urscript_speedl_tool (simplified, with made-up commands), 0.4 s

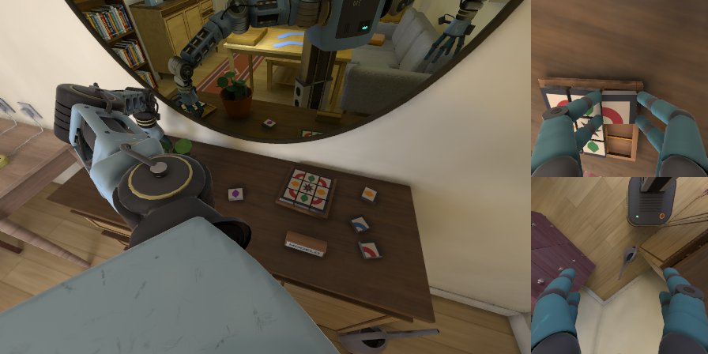R 427 357 -167, 0 100 0, -53 0 85, 112, tips 19 -66 131, 19 66 131, -19 66 131, -19 -66 131. L -420 551 583, -16 99 -4, 99 16 -1, 44, tips 19 30 130, 19 -30 131, -19 -30 131, -19 30 131. Base. Head 58 50. Camera 588, 0 77 64, 100 0 0

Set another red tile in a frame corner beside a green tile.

right: speedl(in_tool([0.000, 0.000, 0.000, 0.00, 0.00, 0.00]), a=5)
right: rq_move(0)
right: set_thumb([0.000, 0.000, 0.000])
right: set_index([0.000, 0.000, 0.000])
right: set_middle([0.000, 0.000, 0.000])
right: set_ring([0.000, 0.000, 0.000])
left: speedl(in_tool([0.000, -0.001, -0.002, 0.00, 0.00, 0.00]), a=5)
left: rq_move(133)
left: set_thumb([0.000, 0.013, 0.000])
left: set_index([0.000, -0.010, 0.000])
left: set_middle([0.000, -0.010, 0.000])
left: set_ring([0.000, 0.010, 0.000])
set_base([0.000, 0.000, 0.000])
set_head([0.00, 0.00])
